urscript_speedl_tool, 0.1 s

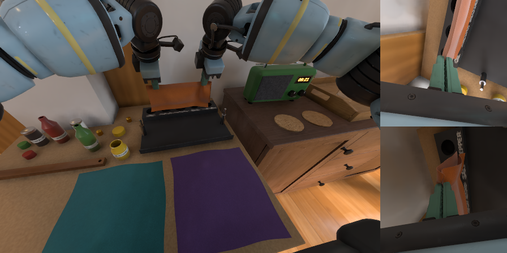R 52 199 466, -10 90 43, 19 44 -88, 2. L -122 197 430, -9 90 43, 17 44 -88, 2. Base. Head -11 43. Camera 367, 0 68 73, 100 0 0

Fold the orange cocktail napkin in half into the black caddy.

speedl(in_tool([0.003, -0.034, 0.013, 0.02, 0.05, -0.03]), a=5) # right
rq_move(255) # right
speedl(in_tool([0.001, -0.042, 0.017, 0.05, -0.01, 0.00]), a=5) # left
rq_move(255) # left
set_base([0.000, 0.000, 0.00])
set_head([0.00, 0.00])
